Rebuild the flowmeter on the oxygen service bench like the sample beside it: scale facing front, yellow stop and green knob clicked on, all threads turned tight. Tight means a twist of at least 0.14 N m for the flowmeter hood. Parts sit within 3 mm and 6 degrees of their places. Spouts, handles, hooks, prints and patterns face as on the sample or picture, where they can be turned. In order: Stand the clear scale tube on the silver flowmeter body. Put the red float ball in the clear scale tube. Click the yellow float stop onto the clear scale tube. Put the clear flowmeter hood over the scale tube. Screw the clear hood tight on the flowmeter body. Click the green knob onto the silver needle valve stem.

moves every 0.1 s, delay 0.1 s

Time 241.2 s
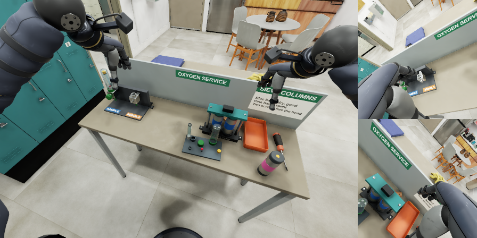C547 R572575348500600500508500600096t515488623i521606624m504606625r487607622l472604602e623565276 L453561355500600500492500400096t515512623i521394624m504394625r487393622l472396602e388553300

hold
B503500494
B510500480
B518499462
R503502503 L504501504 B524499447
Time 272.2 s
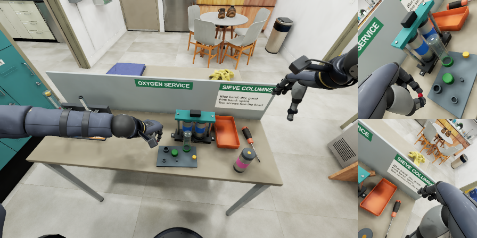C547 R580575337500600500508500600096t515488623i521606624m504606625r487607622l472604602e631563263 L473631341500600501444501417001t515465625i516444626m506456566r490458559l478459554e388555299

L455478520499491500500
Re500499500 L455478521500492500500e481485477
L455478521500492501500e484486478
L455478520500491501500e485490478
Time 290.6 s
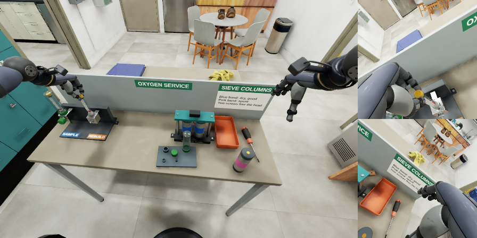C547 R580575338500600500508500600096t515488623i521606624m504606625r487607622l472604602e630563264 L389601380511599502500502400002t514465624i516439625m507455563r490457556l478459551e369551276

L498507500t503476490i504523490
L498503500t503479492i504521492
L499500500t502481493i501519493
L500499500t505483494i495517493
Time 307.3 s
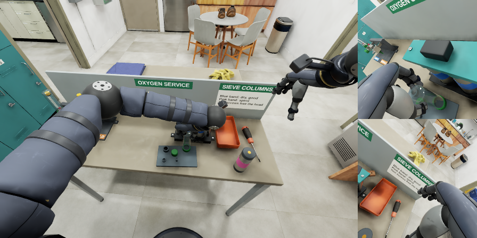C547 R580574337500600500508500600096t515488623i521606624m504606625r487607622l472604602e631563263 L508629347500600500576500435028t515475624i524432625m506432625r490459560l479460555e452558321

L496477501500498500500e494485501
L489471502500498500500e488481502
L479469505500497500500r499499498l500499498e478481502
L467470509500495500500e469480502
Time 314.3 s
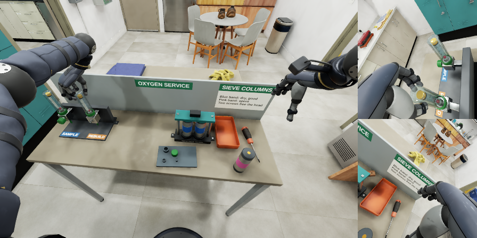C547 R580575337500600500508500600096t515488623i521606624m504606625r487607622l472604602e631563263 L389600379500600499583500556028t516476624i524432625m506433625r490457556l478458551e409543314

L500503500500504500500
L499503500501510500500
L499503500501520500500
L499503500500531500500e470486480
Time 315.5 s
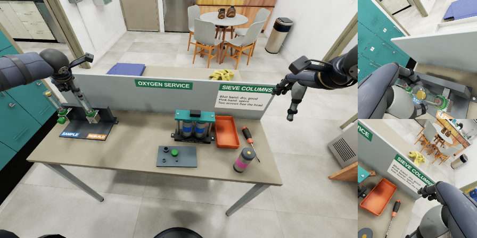C547 R580575338500600500508500600096t515488623i521606624m504606625r487607622l472604602e631563263 L389600379500600500563500422029t515476624i523432625m507433625r490457556l478458551e377537287

L501504499500545500500
L500504499500540499500
L501504499500538499500
L501504499500538500500
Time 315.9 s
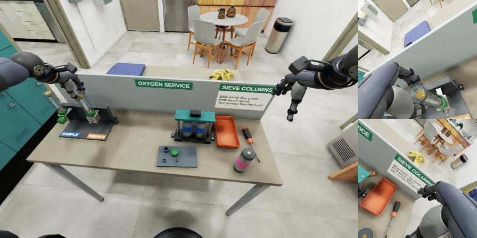C547 R580575337500600500508500600096t515488623i521606624m504606625r487607622l472604602e631563263 L389600379500600500503500400029t515476624i523432625m507432625r490457556l478458551e371541278

L500504499500537500500
L500503499499538500500t504479494m499510496
L500503499499542500500e510520520
L500504499500544500500
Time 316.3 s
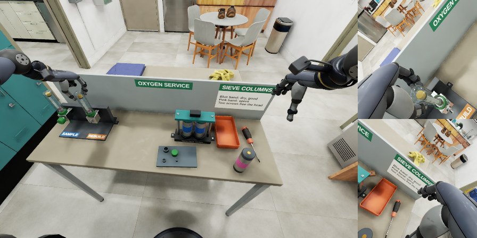C547 R580575337500600500508500600096t515488623i521606624m504606625r487607622l472604602e631563263 L389600379499600500450500414029t515476624i523432625m507432625r490457556l478458551e372544280

L500504499500542500500
L501503499499536500500
L501503498499522500500
hold
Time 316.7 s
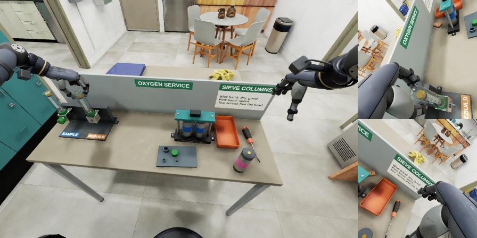C547 R580575337500600500508500600096t515488623i521606624m504606625r487607622l472604602e631563263 L389600379500600500412500453029t516476624i523432625m506433625r490457556l478458551e381550293

hold
hold
L500502498t501489498i499506499m500505499
L500501498t501500500i500501500m500501500
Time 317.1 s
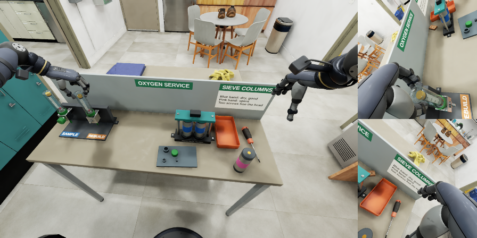C547 R580575337500600500508500600096t515488623i521606624m504606625r487607622l472604602e631563263 L389600379500600501410500455029t515476624i523432625m506433625r490457556l478458551e383550295

L500501498500497500500t500502500i500498500m500499500
L499501499500493500500t501502500i500497500m500497500
L499501498500482500500t501503500i500496500m500496500
L499500499500470500500t501505500i500494500m500493500r500501502l500501501
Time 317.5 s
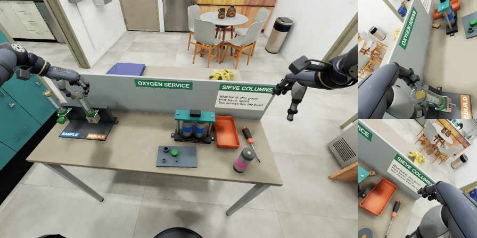C547 R580575337500600500508500600096t515488623i521606624m504606625r487607622l472604602e631563263 L389600379500600500414500448034t515479624i523430625m506430625r490457556l478458551e381550293

L499499499500463500500t500504500r500501504l501502505
L500499499500460500500l500501503
Re500499500 L501500500500460499500r500501506l501502504e487490477
L502500501501461499500t499500500r500501505l501502503
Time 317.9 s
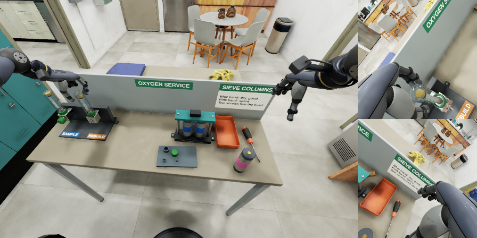C547 R581575337500600500508500600096t515488623i521606624m504606625r487607622l472604602e631563263 L389600379499600500454499411043t516483624i523424625m506424625r490458560l478460555e373549281

L502499500501461500500r500501505
L500500500500461500500r500500502l500500502
L499500500500460500500r500500502
L500500501500458500500l500500501
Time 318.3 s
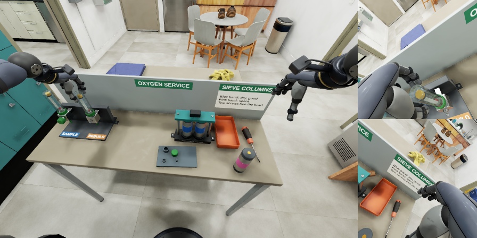C547 R580575337500600500508500600096t515488623i521606624m504606625r487607622l472604602e631563263 L389600379500600500510500401044t515483624i523424625m506424625r490459565l479461558e370546277

L500499501500454500500l500500501
L500499501500450500500
L500500501500448500500
L500500500500448500500
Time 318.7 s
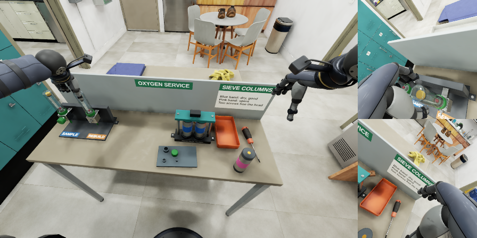C547 R580575337500600500508500600096t515488623i521606624m504606625r487607622l472604602e631563263 L389600379500600500572500430044t515483624i523424625m506424625r490460566l478461559e375545284

L500501500499448500500
L500500500499448500500e538497539
L501501500499448500500
L501499500499450500500
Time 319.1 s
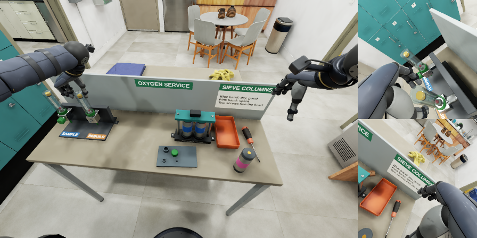C547 R581575337500600500508500600096t515488623i521606624m504606625r487607622l472604602e631563263 L389600379500600501600500500044t515483624i523424625m506424625r490460566l478461559e388544300

L501501499499456500500
L501501499500466500500
L501501499500482500500
L500500499500494500500
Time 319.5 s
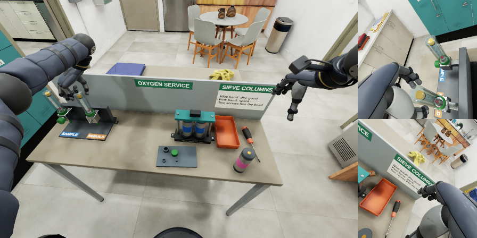C547 R580575337500600500508500600096t515488623i521606624m504606625r487607622l472604602e631563263 L389600379500600501583500555044t515483624i523424625m506424625r490460566l478461559e404547312

hold
hold
L499499500500501500500t500495500i500505500m500504500
hold
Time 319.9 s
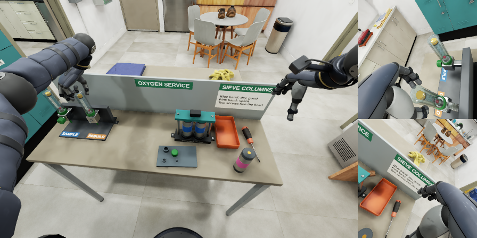C547 R580574337500600500508500600096t515488623i521606624m504606625r487607622l472604602e631563263 L389600379500600500582500557044t515483624i523424625m506424625r490460566l478461559e407547313

L500499500500501500500t500495500i500505500m500504500
L500500500t500496500i500505500m500504500
L499500500500501500500t500496500i500505500m500504500
L500500500500502500500t500501500i500505500m500504500
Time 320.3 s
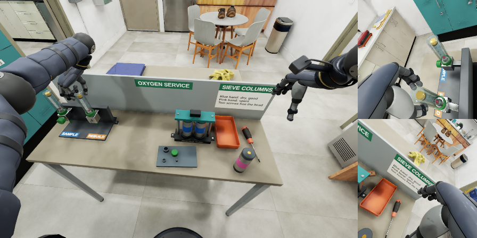C547 R580574337500600500508500600096t515488623i521606624m504606625r487607622l472604602e631563263 L389599379500600500583500556033t515478625i523431625m506429625r490460566l478461559e406547313

L500500500500503500500i501500500m500504501
L500500500500506500500m500501501
L500500500500518500500t501490498i500505499m500502499r500500499e481493490
L500500500500531500500t501483496i499509498m500505497r500500497l501499498
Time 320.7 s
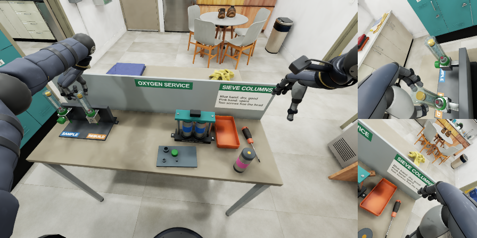C547 R580574337500600500508500600096t515488623i521606624m504606625r487607622l472604602e631563263 L389599379500600500587500549033t515479625i524431626m506432626r490460566l478461559e404547312

L499500499500541500500t500488498i499507499m500504498l501499497
L499500499500547500500t500488498i499507498m500505498r500500497
L499500500500550500500t501486497i499508498m500505498r500500497l501499498e462496466
L500500500500552499500t501483496i498509497m500506498r500500497l501500498
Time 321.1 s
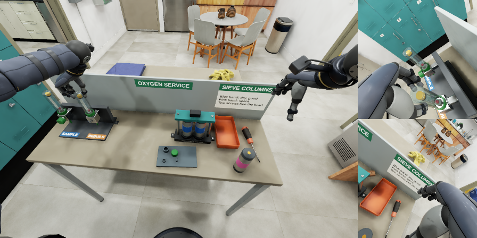C547 R580575337500600500508500600096t515488623i521606624m504606625r487607622l472604602e631563263 L389600379500600500599500487029t515477624i524433626m506432625r490459563l479460556e389544301

L500500499500552499500t501481495i498509497m500507497r500500497l500500498
L500500499500551500500t501479494i498511497m500508497r500500497l500500498
L500500499500551500500i498512497m500509497l500500498e478503468
L500500499500551500500r500499497l500499498
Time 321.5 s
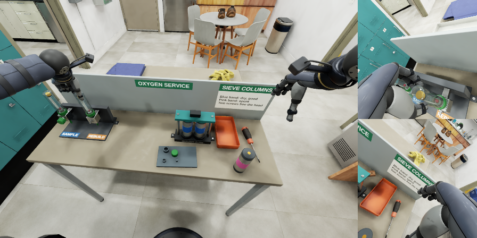C547 R580575337500600500508500600096t515488623i521606624m504606625r487607622l472604602e631563263 L389600379500600500562500422028t516475624i524432625m506432625r490460559l479460554e376545286

L499500499500547499500l500499498
L499500500500542499500
L499500500500539499500
L499500499500539499500r499499499l500499499
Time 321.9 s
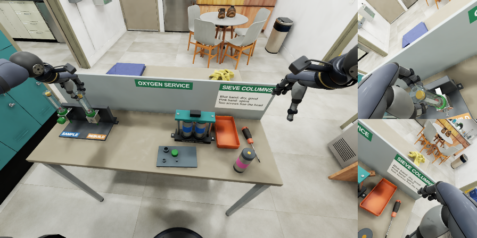C547 R581575337500600500508500600096t515488623i521606624m504606625r487607622l472604602e631563263 L389600379500600500499500400028t516475624i524432626m506432625r490459557l478459552e370547277

L499500499500538500500e505502507
L499500500500539500500
Re500501500 L499500500500542500500e515514525
L500500500500542499500
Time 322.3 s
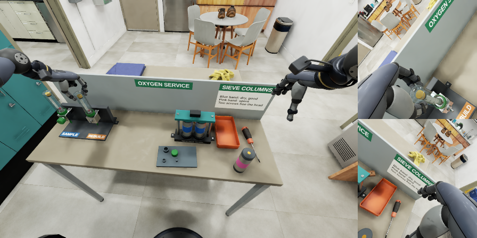C547 R580575337500600500508500600096t515488623i521606624m504606625r487607622l472604602e631563263 L389600379499600500444499417028t516475624i524432626m506432625r490458556l478458551e372548280

L499501500499539499500
L500500500499531500500t499485497i499511498m500507498r500499499
L500500499500517500500t499485496i499511497
hold
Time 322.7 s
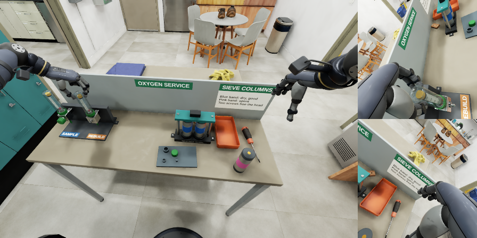C547 R580575337500600500508500600096t515488623i521606624m504606625r487607622l472604602e631563263 L389600379500600500411500455029t515476624i524432626m506432625r490458556l478458551e382552293

Lt500486496i499509497m500506498
Lt501486497
Lt501492499i499505499m500504499
Lt500499500i500501500m500501500
L499500499499498500500t500501500i500499500m500499500
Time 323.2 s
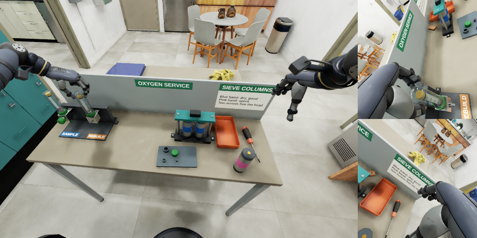C547 R580575337500600500508500600096t515488623i521606624m504606625r487607622l472604602e631563263 L389600379500600500410500456029t514476624i525432625m506432625r490457556l478458551e383553295

L499500499500496500500t500502500i500498500m500498500
L499500500500490500500t500503500i500497500m500497500
L500500500500478500500t500506500i499493500m500494500r500501501l500501501
L500500499500467500500t501505500i499493500m500494500r500501502
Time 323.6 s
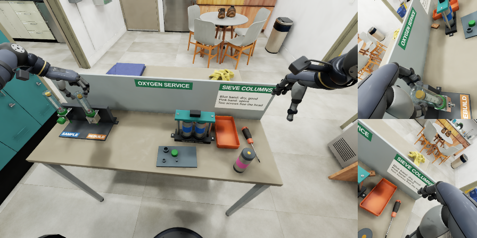C547 R580575337500600500508500600096t515488623i521606624m504606625r487607622l472604602e631563263 L389600379500600500414500449034t514478624i525430626m506429625r490457556l478458551e381553293

L500500499500461500500i499495500m500496500r500500505l501502505
L501499500501459500500t501501500i500499500r500501504l501501503
L501499500501459500500r500501507l501501506
L501499500500459499500
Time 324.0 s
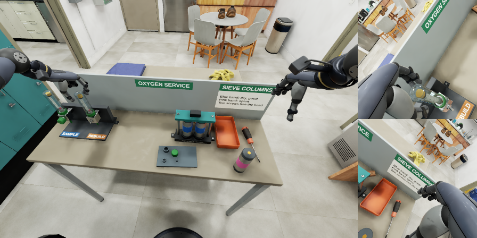C547 R581575337500600500508500600096t515488623i521606624m504606625r487607622l472604602e631563263 L389600379499600500453499412044t515483624i524423626m506424625r490458560l478460554e372552280

L501499501500459499500r500501505l500501504e496493495
L501500501500459500500r500500502l500500502
L500500500500459500500
L500500500500455500500
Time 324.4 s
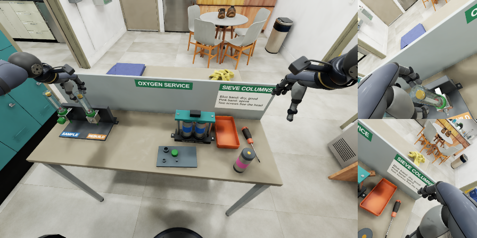C547 R580575337500600500508500600096t515488623i521606624m504606625r487607622l472604602e631563263 L389600379500600499511499401044t515483624i524424626m506424625r490460566l478461559e370549277

L500500501500451500500
L500500501500448500500
L500500501500448501500
L500500500500448501500e530500538
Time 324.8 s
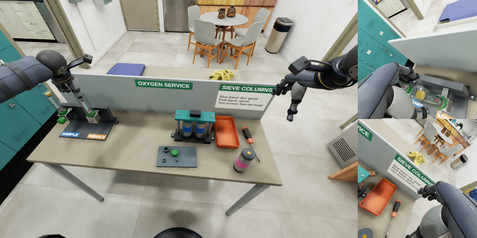C547 R580575337500600500508500600096t515488623i521606624m504606625r487607622l472604602e631563263 L389600379501600500573499432044t515483624i524424626m506424625r490459566l478461559e376549286

L500500500499448500500
L500500500499448500500e539500538
L501501499499448500500
L501499500500453500500
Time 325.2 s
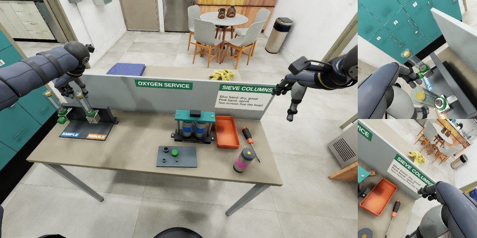C547 R580575337500600500508500600096t515488623i521606624m504606625r487607622l472604602e631563263 L389600379500600500600500502044t515483624i524424626m506424625r490459566l478461559e390549302

L501500500499461500500
L500501499499476500500
L501501498500491500500
hold
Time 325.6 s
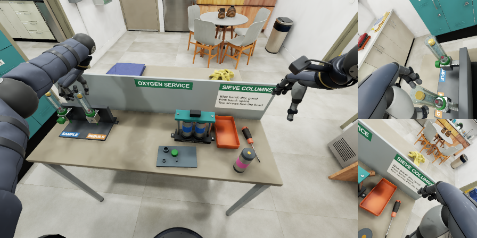C547 R580575337500600500508500600096t515488623i521606624m504606625r487607622l472604602e631563263 L389600379500600500584500555044t515483624i524424626m506424625r490459566l478461559e406551312

L499500499500500500500
L499500500
hold
hold
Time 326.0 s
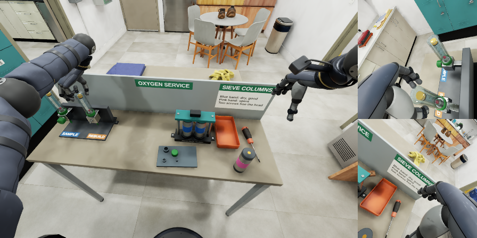C547 R580575337500600500508500600096t515488623i521606624m504606625r487607622l472604602e631563263 L389600379500600500583500556044t515483624i524424626m506424625r490459566l478461559e407551313

hold
Lt500495500i500506500m500505500
hold
L500500500500501500500t500495500i499506500m500505500
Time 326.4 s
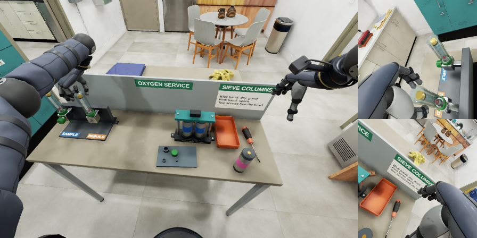C547 R580575337500600500508500600096t515488623i521606624m504606625r487607622l472604602e631563263 L389600379500600500583500556040t515481624i524427626m506426626r490459566l478461559e406551313

Lt500496500i499506500m500505500
L500500500500501500500t500496500i500506500m500505500
L500500500500502500500t500501500i500501500m500505500
L500500500500503500500t500499500i500502500m500501500
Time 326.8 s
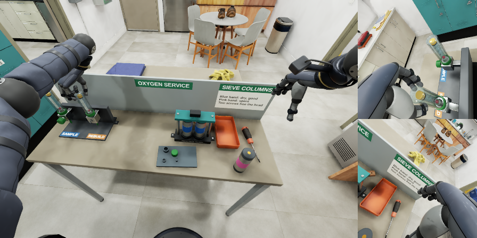C547 R580575337500600500508500600096t515488623i521606624m504606625r487607622l472604602e631563263 L389600379500600500584500555031t515478625i524432626m506431626r490459566l478461559e406551313

L500500500500506500500t501491498i499506498m500504498
L500500500500517500500t501482496i499510497m500506497r500500497l501500497
L500500500500530500500t501483496e467494480
L500499500500541499500m500507498r500500497
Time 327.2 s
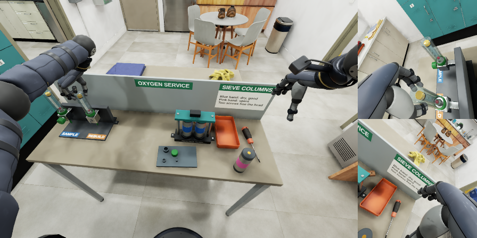C547 R580575337500600500508500600096t515488623i521606624m504606625r487607622l472604602e631563263 L389600379500600500592500538029t515476624i524433625m506433625r490459564l479460558e401551310

L500499499500548499500r500500497l501500498
L500500499500551500500l501500498
L500500500500551500500t501484496i499509498r500500497l500500498
L501500500500551500500t501481495i498511497m500508497r500500497l500500498e467499463
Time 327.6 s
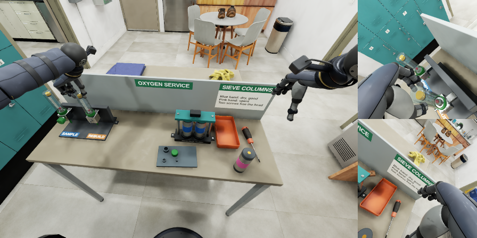C547 R581574337500600500508500600096t515488623i521606624m504606625r487607622l472604602e631563263 L389600379500600500595500468029t516476624i524433625m506433625r490460561l479460555e385549297

L501500499500552499500t501479495m500509497l500500498
L500500499500552499500t501479494i498512496r500499497l500499498
L500500499500550499500m500510496l500499498
Re500501500 L500500499501547499500e488499480
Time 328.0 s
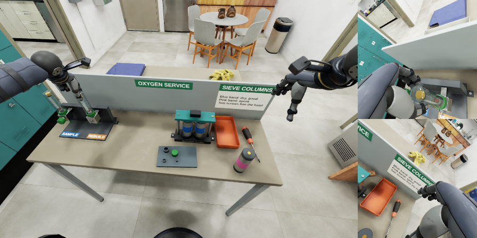C547 R580575337500600500508500600096t515488623i521606624m504606625r487607622l472604602e631563263 L389600379500600499546500411028t516475624i524432625m506433625r490459558l479460553e373550282

L500500499501543499500
L500500499500541499500i498513497r500499499l500499499
L500500500500540499500
L500500500500540499500
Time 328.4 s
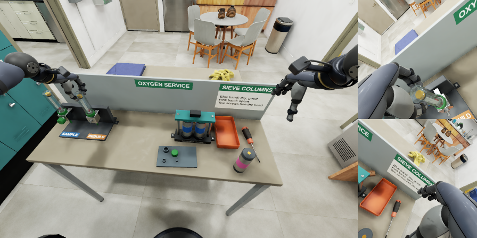C547 R580575337500600500508500600096t515488623i521606624m504606625r487607622l472604602e631563263 L389600379500600500483500401028t516475624i524432625m506432625r490458557l478459551e370550276

L500500499500540500500
L500499500500542500500
L500500499499542500500
L500500499499539500500
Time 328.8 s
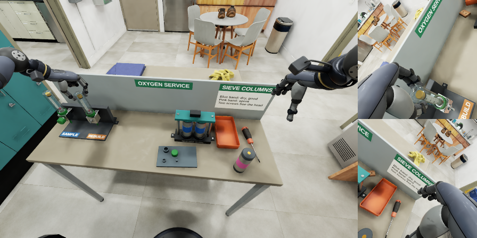C547 R580575337500600500508500600096t515488623i521606624m504606625r487607622l472604602e631563263 L389600379500600500430500429028t516475624i524432626m506432625r490458556l478458551e374553283

L500500499500529500500
L500499499500514500500t499487497i499510498m500507498r499499499
hold
Lt500486497
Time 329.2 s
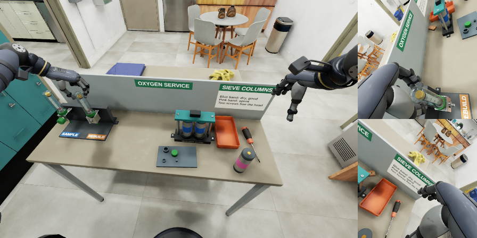C547 R580575337500600500508500600096t515488623i521606624m504606625r487607622l472604602e631563263 L389600379500600500410500456028t515476624i524432626m506432625r490458556l478458551e383554295

Lt501485496i498510497m500508497
Lt501492499i499505499m500504499
L500500499500499500500t501500500i500499500m500501500
L500500499500498500500t500501500i500498500m500498500
L499500499500496500500t500502500i500497500m500497500
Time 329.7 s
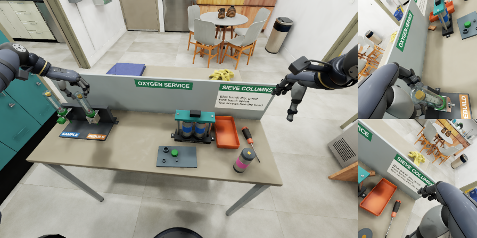C547 R580575337500600500508500600096t515488623i521606624m504606625r487607622l472604602e631563263 L389600379500600500410500456030t514477624i524432626m506432626r490457556l478458551e383554295

L499500500500488500500t500503500i500496500m500496500
L500500500500475500500t501507500i500491500m500493500r500501502l500501501
L500500499500465500500t501504500r500502506l501503503
L500499499501460500500i500496500r500501504l501502505
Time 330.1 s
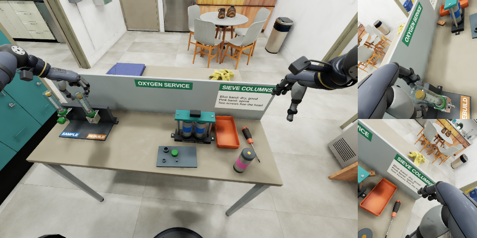C547 R580575337500600500508500600096t515488623i521606624m504606625r487607622l472604602e631563263 L389601379500600499421500439038t514480624i524427626m506427626r490457556l478459551e378554289

L500499499501458500500m500499500r501503504
L501499500500459500500r500501505l500500502
L502499501500460500500i500501499l500499503
L501500501500459500500
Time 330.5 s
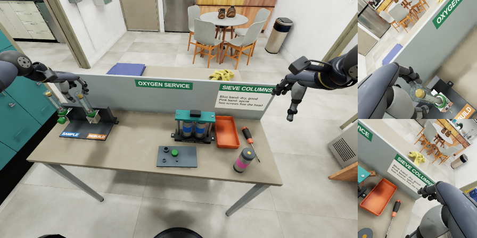C547 R581575337500600500508500600096t515488623i521606624m504606625r487607622l472604602e631563263 L389600379500600500469500405045t515483624i524423626m506423626r490461562l478461556e371552278

L500500500500458499500r500500502l500500503
L500499500501456500500r500500501
L500500500500453500500
L500500501500450500500l501500501
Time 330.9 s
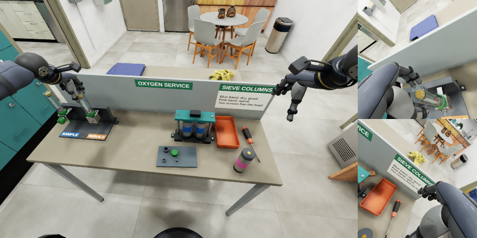C547 R580575337500600500508500600096t515488623i521606624m504606625r487607622l472604602e631563263 L389600378500600500531500405044t515483624i524424625m506423626r490460566l478461559e371552278

L500500501500448500500
L501501501499447500500
L501501500499448500500e532496539
L500500500499448501500
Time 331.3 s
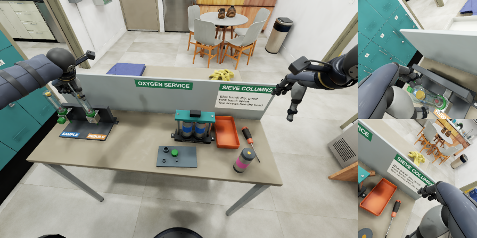C547 R580575337500600500508500600096t515488623i521606624m504606625r487607622l472604602e631563263 L389600379501600501588500452044t515483624i524424625m506423626r490460566l479461559e380553291

L499498500499448501500
L501500499499450500500
L501501499499455500500
L501501499499464500500
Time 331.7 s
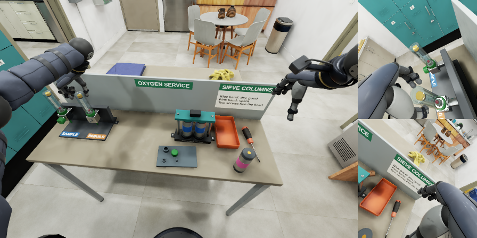C547 R580574337500600500508500600096t515488623i521606624m504606625r487607622l472604602e631563263 L389600379500600501597500526044t515483624i524424625m506423626r490460566l479461559e396552306

L501501499500480500500
hold
hold
hold
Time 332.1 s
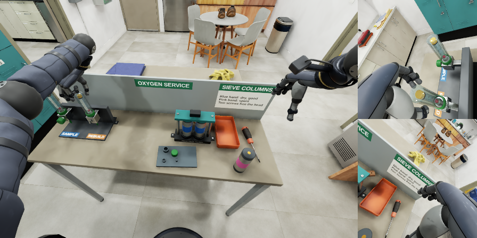C547 R580575337500600500508500600096t515488623i521606624m504606625r487607622l472604602e630563263 L389600379500600500582500557044t515483624i524424625m506423626r490460566l479461559e406553313

hold
Lt500499500m500501499
Lt500495500i500504500m500506499
L500500501m500505500
